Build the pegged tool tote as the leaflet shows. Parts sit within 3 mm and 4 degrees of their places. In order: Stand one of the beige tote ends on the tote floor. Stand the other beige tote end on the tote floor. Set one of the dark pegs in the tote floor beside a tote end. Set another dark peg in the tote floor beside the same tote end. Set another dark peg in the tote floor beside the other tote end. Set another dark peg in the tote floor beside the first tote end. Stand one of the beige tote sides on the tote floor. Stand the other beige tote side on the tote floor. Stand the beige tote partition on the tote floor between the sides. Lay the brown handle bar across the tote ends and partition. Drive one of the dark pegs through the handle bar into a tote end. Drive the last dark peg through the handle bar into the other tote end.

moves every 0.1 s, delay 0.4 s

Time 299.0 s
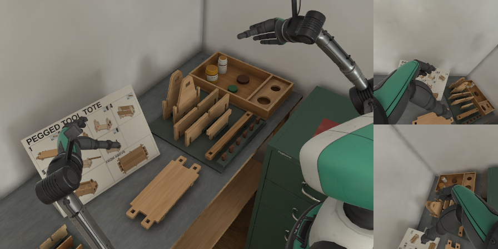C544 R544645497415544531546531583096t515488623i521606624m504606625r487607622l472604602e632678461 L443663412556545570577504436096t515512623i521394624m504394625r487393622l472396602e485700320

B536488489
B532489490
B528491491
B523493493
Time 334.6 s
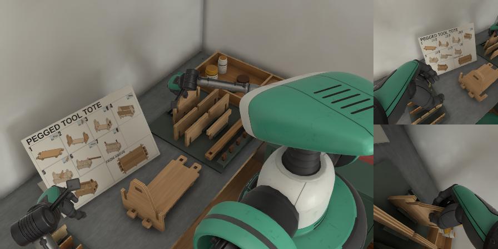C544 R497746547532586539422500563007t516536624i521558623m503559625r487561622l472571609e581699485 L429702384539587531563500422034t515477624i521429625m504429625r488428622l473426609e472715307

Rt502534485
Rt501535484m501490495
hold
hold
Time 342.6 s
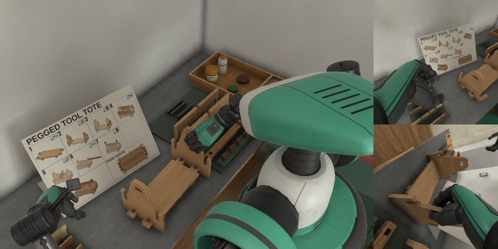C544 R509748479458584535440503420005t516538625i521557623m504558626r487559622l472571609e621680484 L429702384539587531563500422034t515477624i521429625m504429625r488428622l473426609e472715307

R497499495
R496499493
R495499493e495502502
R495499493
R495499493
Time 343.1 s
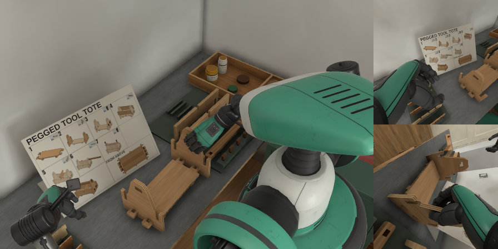C544 R508748478458583535441504420005t516538625i521558623m504558626r487559622l472571609e621680484 L429702384539587531563500422034t515477624i521429625m504429625r488428622l473426609e472715307

R496499492
R496498493
hold
hold
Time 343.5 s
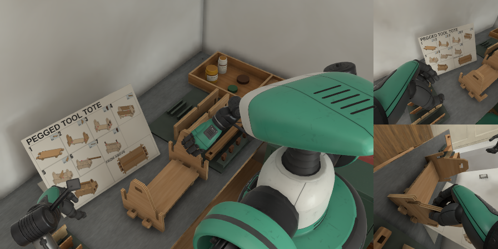C544 R506749475458583535440504420005t516538625i521558623m504558626r487559622l472571609e619682485 L429702384539587531563500422034t515477624i521429625m504429625r488428622l473426609e472716307

hold
hold
R500500499t498504498i499492497m500494497
R500499499t499500500i500499500m500499500r500499500
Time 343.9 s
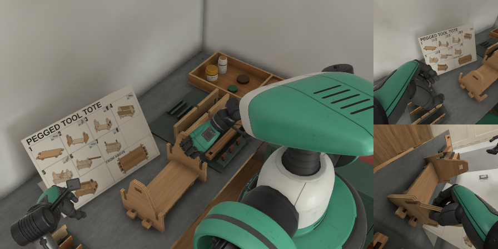C544 R505748473458583535440504420005t516538625i521557623m504558626r487559622l472571609e618683485 L429702384539587531563500422034t515477624i521429625m504429625r488428622l473426609e472716307

R500492499500500500500t500499500i500501500m500501500r500501500l500501500
R500483500i500503500m500503500r500503500l500502500
R500475501t501500499i500503500m500503500r500504500l500503500
R501470501t500499499i500503500m500503500r500504500l500504500
R500466501t500489499i500510502m500507500r500507500l500508500
R500465500t499489499i500512502m500508499r500507500
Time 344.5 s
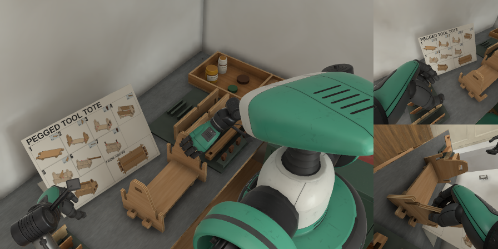C544 R504747473458583535441504420009t515534626i521558623m504558626r487558622l472571609e618683485 L429702384539587531563500422034t515477624i521429625m504429625r488428622l473426609e472716307

R500470501t499493500l501503500
R500478501t499498500i500503501m500502500r500502499l501499500
R500488501l500497500
Ri500498500l500496500
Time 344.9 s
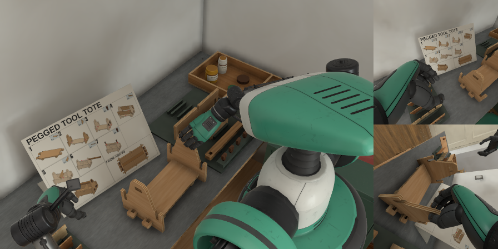C544 R504734473457583535440504420016t516532625i521563624m504563626r487564622l472577609e619678485 L429702384539587531563500422034t515477624i521429625m504429625r488428622l473426609e472716307

Ri500496500l500496500
Rl500496500
Rl500495500
hold
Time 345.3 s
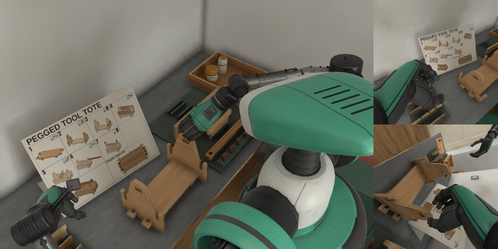C544 R505724474458583535440504420030t515525625i521572626m504568625r487569621l472579609e620675485 L429702384539587531563500422034t515477624i521429625m504429625r488428622l473426609e472716307

hold
R500500499
hold
hold
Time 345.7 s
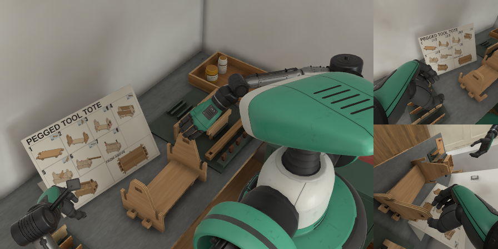C544 R504724474458583535440504420028t515525625i521568626m504568625r487569621l472573609e620675485 L429702384539587531563500422034t515477624i521429625m504429625r488428622l473426609e472716307

hold
Ri500502501
Rt500492501i499511502m500492494r501495498l500498500
Rt500479501i497524501m501481478r501482486l503486495
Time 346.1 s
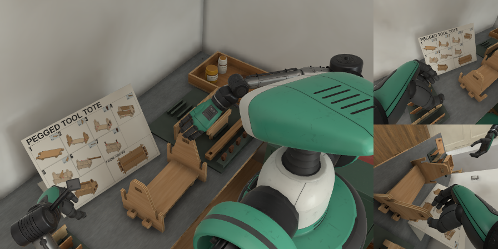C544 R504725473458583535440504420028t515525625i521568625m504568625r487569621l472571609e620675485 L429702384539587531563500422034t515477624i521429625m504429625r488428622l473426609e472716307

Rt500469499i495530498m502477461r502472466l507471479
Rt500472497i495525496m501486460r502479457l507471462
Ri498514497m501495476r502491466l504486462
Ri499505498m501500489r501499480
Rm500500496r500500492l500500491
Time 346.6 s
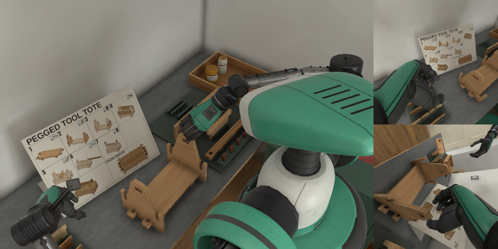C544 R504725473458583535440504420038t515516626i520581628m505558616r488561617l473566608e620675485 L429702384539587531563500422034t515477624i521429625m504429625r488428622l473426609e472716307

Rr500501496l500500498
Rm500500499r500500498l500500498
Rr500500499l500500498
hold
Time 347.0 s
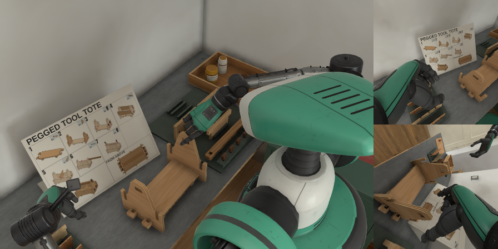C544 R504725473457583535440504420070t515489623i516604624m506543577r490540570l479539566e620675485 L429702384539587531563500422034t515477624i521429625m504429625r488428622l473426609e472716307

Rl500500498
hold
R500498500t500509501i499497500l500500498
R500494500t500514501i499491500
R500491500t500515501i500490500
R500489501t500513500
R500490501t500513500i500492499
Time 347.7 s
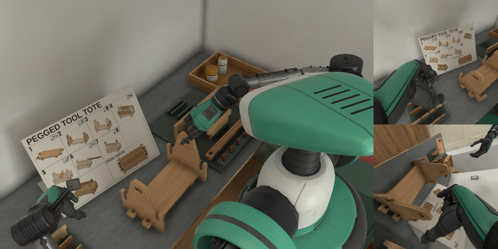C544 R504725473458583535440504420069t515488623i515602625m506544575r490540566l479539561e620675485 L429702384539587531563500422034t515477624i521429625m504429625r488428622l473426609e472716307

R499494500t500514500i500489500
Rt500512500i500488500
Rt500509500i500488500
Rt501504499i501494499m500500499r500500499
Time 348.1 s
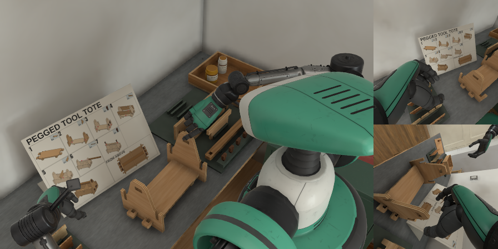C544 R504721474457583535440504420047t515505624i515590626m506544575r490540566l478539560e620674485 L429702384539587531563500422034t515477624i521429625m504429625r488428622l473426609e472716307

Rt500497500i500499500m500500499r499500500
Rt500501500i500498500m499500500 B500500499
Rt501511498i501487498m500500499r500500499l501500499 B499499491
Rt502527493i503473492m500500497r501500497l501500497 B498498477
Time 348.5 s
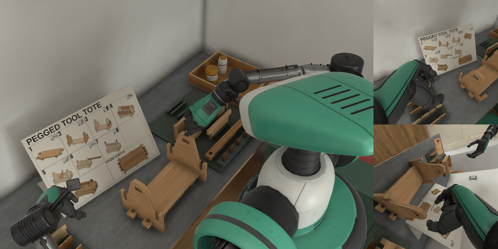C544 R504720474457583535440504420025t515520624i515576626m506544575r490540566l478539559e620674485 L429702384539587531563500422034t515477624i521429625m504429625r488428622l473426609e472716307

Rt500502500i500498500m500500501r501500500l501500500 B497497462
Rt499490503i498511503m500500502r500500501l500500501 B495495449
Rt499485504 B494494439
B494494433
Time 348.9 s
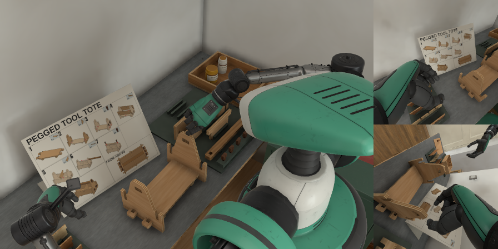C544 R505720474458583536440504420018t515523624i516570625m506544574r490540566l479539559e621674485 L429702385539587531562500421034t515477624i521429625m504429625r488428622l473426609e472716308

Ri500502500 B493494430
B493494430
B494495435
B495495444
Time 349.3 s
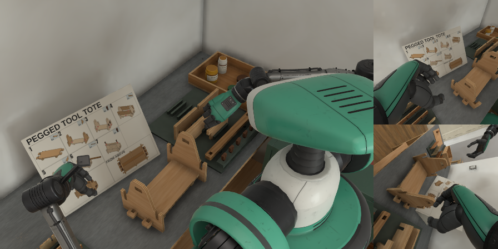C544 R523720481464583541429504430017t515524624i515569625m506544574r490540566l479539559e640674475 L435702404544587525550500413034t515477624i521429625m504429625r488428622l473426609e466716322

B496496455
R500500500 B497497468
B498499484
hold
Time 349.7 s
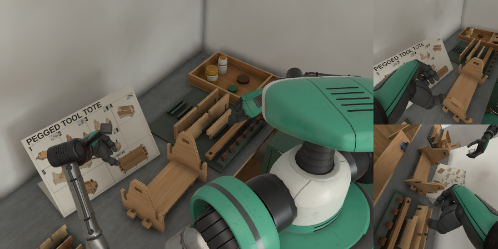C544 R550720486473583548416503446020t515522625i515571625m506544574r490540566l479539559e663674456 L448702429548587515531500405034t515477624i521429625m504429625r488428622l473426609e461716342

hold
hold
hold
hold
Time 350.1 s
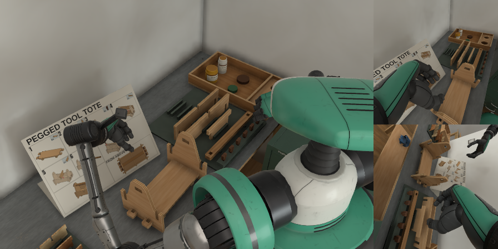C544 R564720487477583550411503455020t515522625i515571625m506544574r490540566l479539559e672674445 L456702440549587510521500402034t515477624i521429625m504429625r488428622l473426609e461716352

hold
hold
hold
R499501501498505501500
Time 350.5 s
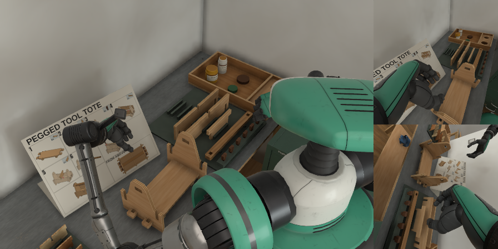C544 R563720486478583551411504455020t515522625i515571625m506544574r490540566l479539559e672674445 L456702439549587510521500402034t515477624i521429625m504429625r488428622l473426609e461716352

R499502502496511502500
R499503503494514503500
R499503504493516504500
R499503504493517504500
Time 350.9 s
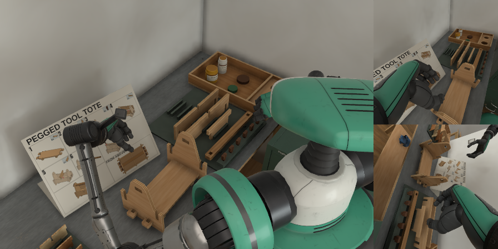C544 R563720486478583551411504455020t515522625i515571625m506544574r490540566l479539559e672674445 L456702439549587510521500402034t515477624i521429625m504429625r488428622l473426609e461716352

R499503503493517504500
R499503503493517504500
R498503504494517504500
R498503504494517504500
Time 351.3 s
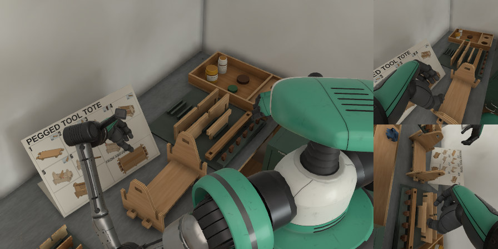C544 R563721488484587547404496473020t515522625i515571625m506544574r490540566l479539559e672675445 L456702439549587510521500402034t515477624i521429625m504429625r488428622l473426609e461716352

R499503504493517504500
R500503504493517504500
R499503505493517504500
R499503504493518503500
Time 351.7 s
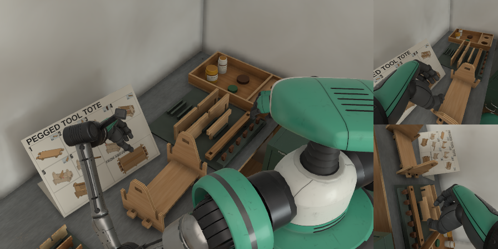C544 R563723489490590542401489500020t515522625i515571625m506544574r490540566l479539559e672676445 L456702439549587510521500402034t515477624i521429625m504429625r488428622l473426609e461716352

R499503504493518503500
R499503504494517504500
R499503505494517504500
R500504505494517504500
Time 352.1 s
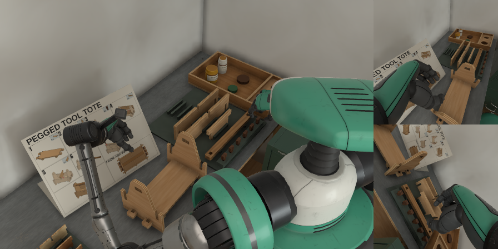C544 R563725491493594534405484526020t515522625i515571625m506544574r490540566l479539559e670679446 L456702439549587510521500402034t515477624i521429625m504429625r488428622l473426609e461716352

R500504505494517504500
R499504505494517504500
R499505505494517505500
R499506506495517505500
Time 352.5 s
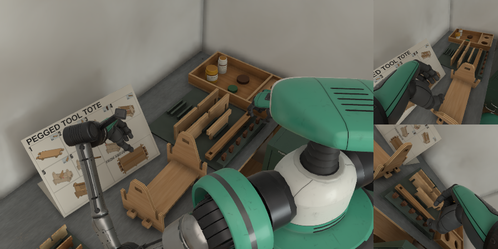C544 R562726493496596526416482552020t515522625i515571625m506544574r490540566l479539559e668684448 L456702439549587510521500402034t515477624i521429625m504429625r488428622l473426609e461716352

R499506506495517505500
R500506507496517506500
R500507507497517506500e492510502
R499507507497517506500
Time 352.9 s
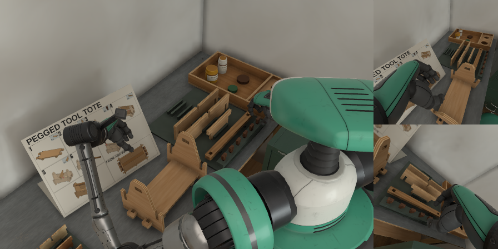C544 R562728495494598518434483573020t515522625i515571625m506544574r490540566l479539559e665689449 L456702439549587510521500402034t515477624i521429625m504429625r488428622l473426609e461716352

R499507507497517506500
R499508508497517506500
R500509508498518507500
R500509508498518507500
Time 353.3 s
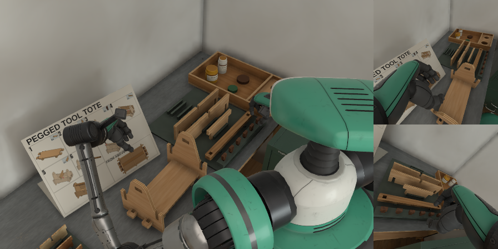C544 R562731497489598514457483589020t515522625i515571625m506544574r490540566l479539559e661694450 L456702439549587510521500402034t515477624i521429625m504429625r488428622l473426609e461716352

R499509508498517506500
R499509508498517506500
R499509508498517507500
R499509509498517507500
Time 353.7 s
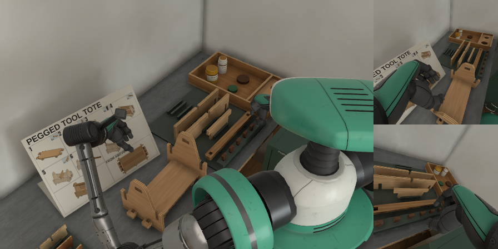C544 R561735501483598514483484597020t515522625i515571625m506544574r490540566l479539559e657700450 L456702439549587510521500402034t515477624i521429625m504429625r488428622l473426609e460716352

R499510509498518507500
R499511509499518507500e485512499
R498512510499517507500
R498512511498517507500
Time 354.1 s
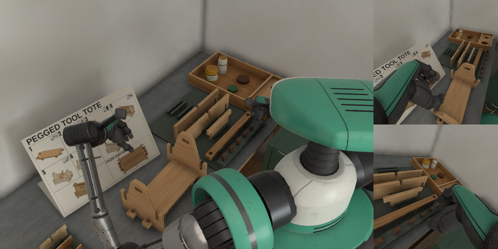C544 R561739504476596516511486598020t515522625i515571625m506544574r490540566l479539559e652707449 L456702439549587510521500402034t515477624i521429625m504429625r488428622l473426609e460716352

R499513511498517506500
R499518510498517506500
R499523508498515506500
R499523506499509504500
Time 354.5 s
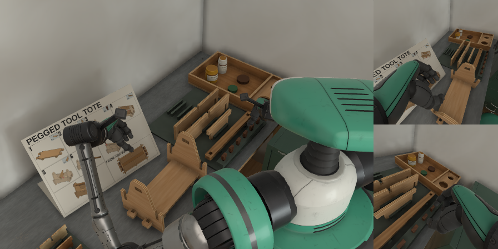C544 R560744509471593521537491592020t515522625i515571625m506544574r490540566l479539559e646713449 L456702439549587510521500402034t515477624i521429625m504429625r488428622l473426609e461716352

R499519503500504502500
R500511500
hold
hold
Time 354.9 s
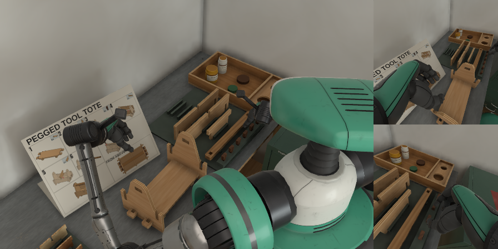C544 R559752513468591525559499580020t515522625i515571625m506544574r490540566l479539559e638719447 L456702439549587510521500402034t515477624i521429625m504429625r488428622l473426609e461716352

hold
hold
R501506500501500499500
R501512500e501499500
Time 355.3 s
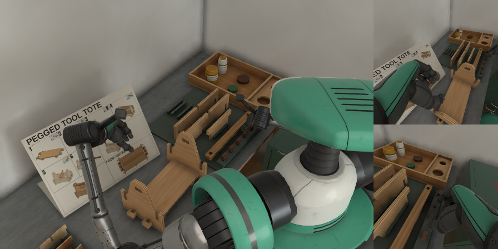C544 R559757514467591526562500578020t515522625i515571625m506544574r490540566l479539559e637720445 L456702439549587510521500402034t515477624i521429625m504429625r488428622l473426609e461716352

R501518500
R501519500
R500519499
R500514500
R500508499
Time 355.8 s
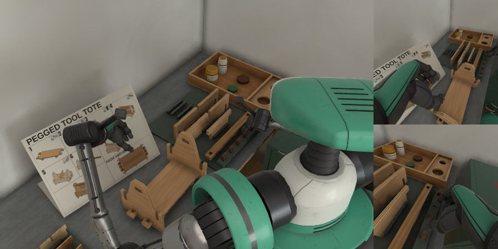C544 R559760514468591527562499578020t515522625i515571625m506544574r490540566l479539559e637720445 L456702439549587510521500402034t515477624i521429625m504429625r488428622l473426609e461716352

hold
hold
hold
hold
